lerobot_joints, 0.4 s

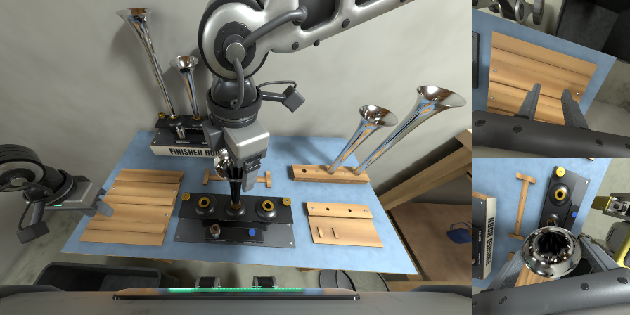R joints 126 13 -109 117 -61 68 156, 299 2 264, 0 0 -100, -89 -45 0, 92. L joints 95 96 -119 132 -106 73 -141, 263 365 98, 0 0 -100, -2 100 0, 36. Torso joints 460. Base. Head 0 52. Camera 116 0 518, 62 0 -78, 0 -100 0
{"right_j1.pos": 125.8, "right_j2.pos": 12.5, "right_j3.pos": -108.5, "right_j4.pos": 116.6, "right_j5.pos": -60.9, "right_j6.pos": 67.8, "right_j7.pos": 155.6, "right_grip.pos": 84, "left_j1.pos": 95.4, "left_j2.pos": 96.5, "left_j3.pos": -118.5, "left_j4.pos": 132.1, "left_j5.pos": -106.4, "left_j6.pos": 73.2, "left_j7.pos": -140.6, "left_grip.pos": 33, "t1.pos": 459.5, "forward.pos": 0.0, "left.pos": 0.0, "turn_left.pos": 0.0, "pan.pos": 0.0, "tilt.pos": 51.6}

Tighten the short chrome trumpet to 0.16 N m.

{"right_j1.pos": 123.0, "right_j2.pos": 13.5, "right_j3.pos": -106.1, "right_j4.pos": 116.7, "right_j5.pos": -63.2, "right_j6.pos": 70.4, "right_j7.pos": 139.0, "right_grip.pos": 84, "left_j1.pos": 95.4, "left_j2.pos": 96.4, "left_j3.pos": -118.5, "left_j4.pos": 132.1, "left_j5.pos": -106.4, "left_j6.pos": 73.2, "left_j7.pos": -140.6, "left_grip.pos": 33, "t1.pos": 459.6, "forward.pos": 0.0, "left.pos": 0.0, "turn_left.pos": 0.0, "pan.pos": 0.0, "tilt.pos": 51.5}
